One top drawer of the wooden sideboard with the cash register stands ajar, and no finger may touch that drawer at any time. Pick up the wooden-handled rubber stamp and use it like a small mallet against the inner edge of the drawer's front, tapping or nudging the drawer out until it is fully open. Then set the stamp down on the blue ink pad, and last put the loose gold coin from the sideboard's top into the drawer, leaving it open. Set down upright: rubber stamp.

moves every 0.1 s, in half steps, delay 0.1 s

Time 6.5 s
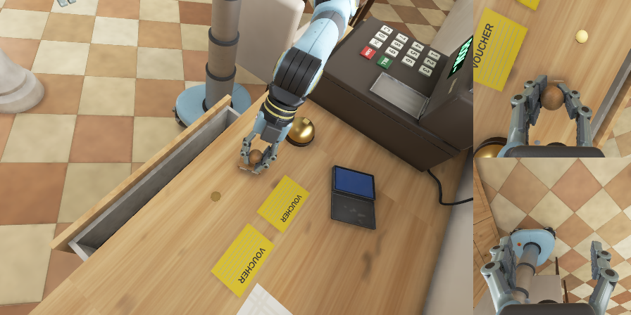C562 R382610433499600500422499563104e429580492 L527621309483594470404491528020e572571398

L489476506
L473466516500506500500
L455462525500514500500
L432472537500524500500
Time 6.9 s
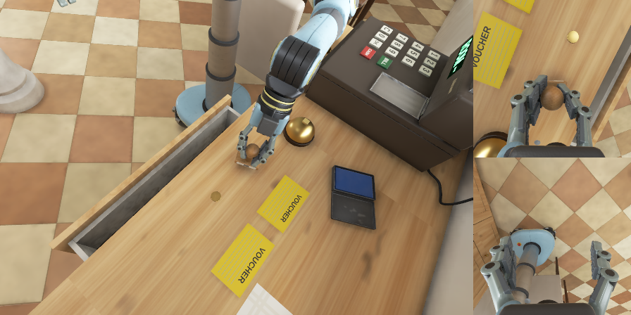C562 R382610433499600500422499563104e429580492 L522616312481594471406491532020e571572398

L415486545500534500500
L402496552501540501500
L402500552501540501500
L411508550501532501500
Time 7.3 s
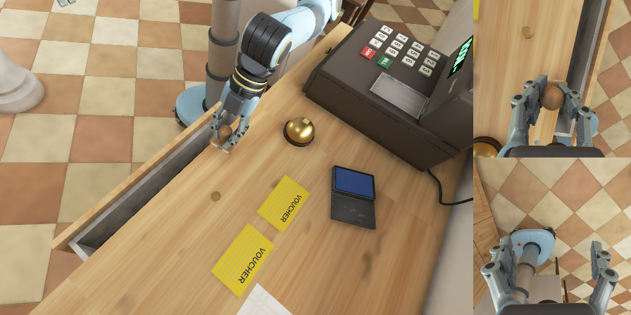C562 R382610433499600500422499563104e429580492 L503614323475594477417491555020e561576401

L422514544500524500500
L445516533500516500500
L467512518
L487508507
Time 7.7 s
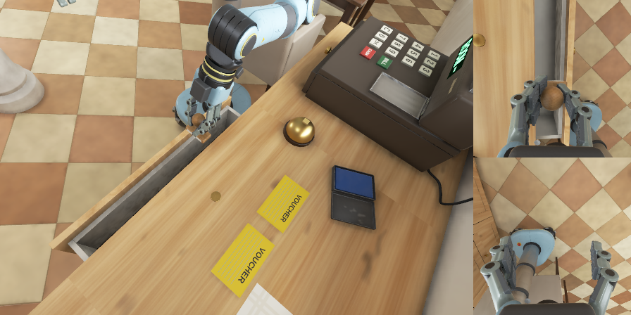C562 R381610433499600500422499563104e429580492 L492617329472594480424491565020e552579405

hold
L501500501
hold
hold
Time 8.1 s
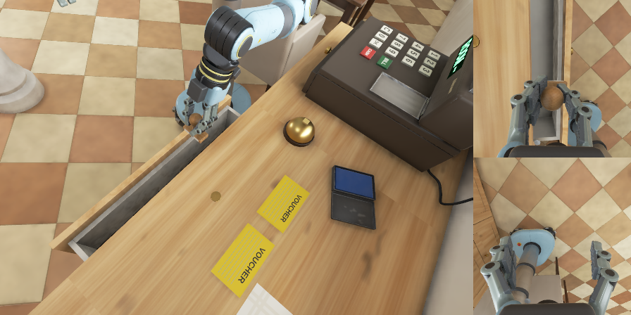C562 R382610433499600500422499563104e429580492 L491617330472594480424491565020e551580405

hold
L497510500499498499500
L494524497499498496500
L494544497497498494500
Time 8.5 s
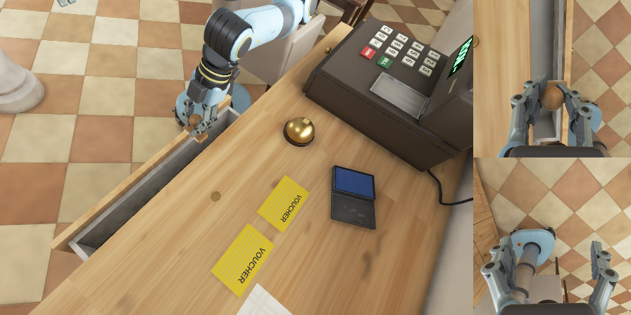C562 R382610433499600500422499563104e429580492 L490620329473594480424492564020e550580406

L494558497
L496566501499498499500
L494562506
L486544514
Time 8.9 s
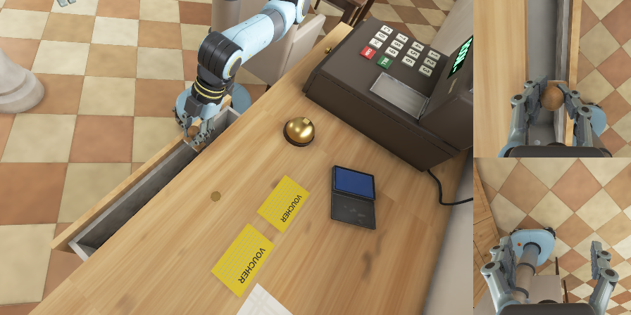C562 R382610433499600500422499563104e429580492 L489632329475594479423494563020e547582408

L475526523501500504500
L459510533506500508500
L438504548511500514500
R497500503 L422504561516500518500
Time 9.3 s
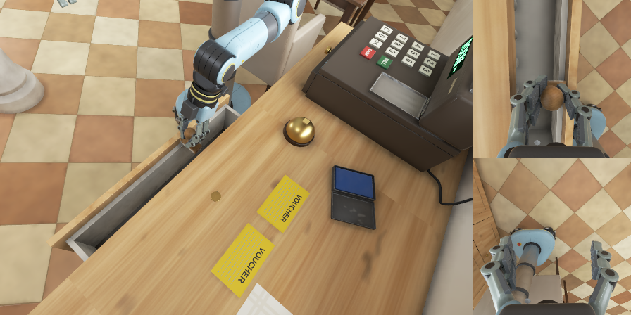C562 R382610433499600500422499563104e429580492 L485636333473594479423492563020e545583411

R494500506 L412504568516500521500
L408504569517500523500
L410504568517500523500
L415504565516500521500
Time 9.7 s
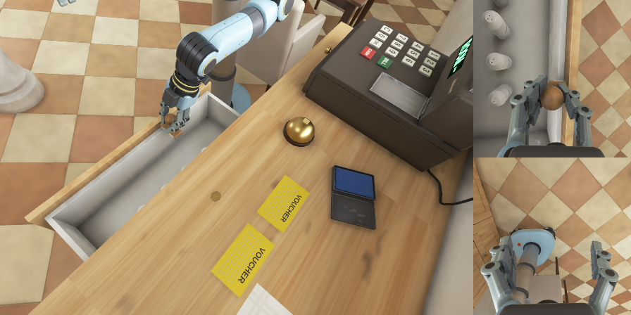C562 R382610433499600500422499563104e429580492 L468637346462592489425477562020e537585417

L415504565516500521500
L414504566516500521500
L412504568517500523500
L414504566516500521500
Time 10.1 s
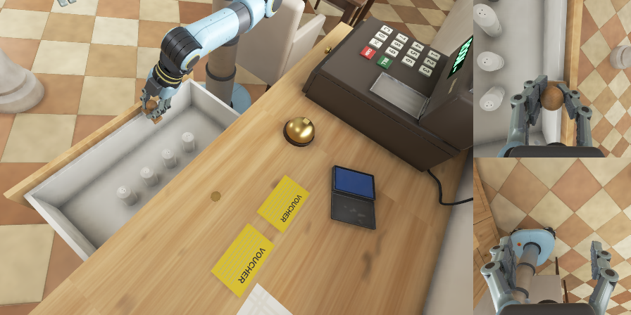C562 R382610433499600500422499563104e429580492 L453638358451587497428462559020e530586423

L419504564516500518500
L429504557514500517500
L439504550513500516500
L452504540510500513500
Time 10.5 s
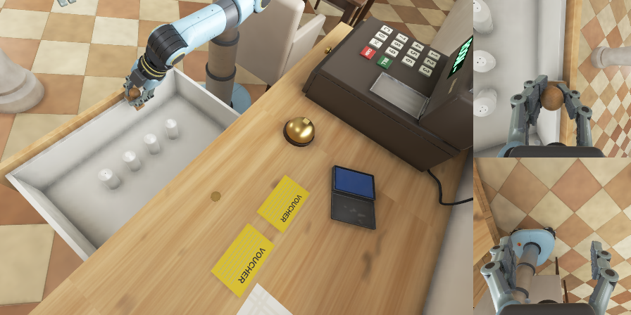C562 R382610433499600500422499563104e429580492 L440639368443582503433451555020e524585427

L459502533507500510500
L470502524
L477502520504500504500
hold
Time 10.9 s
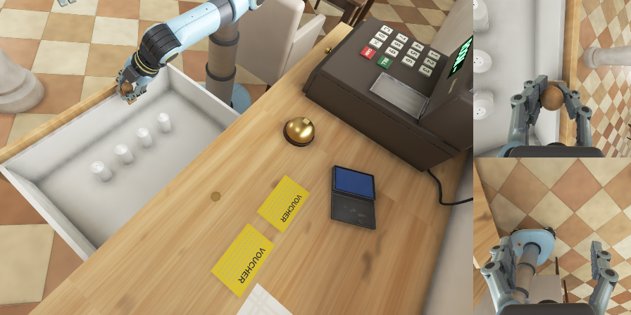C562 R382610433499600500422499563104e429580492 L436639372441580505434448554020e522585428

hold
hold
R497500503 L494494506
L507484499
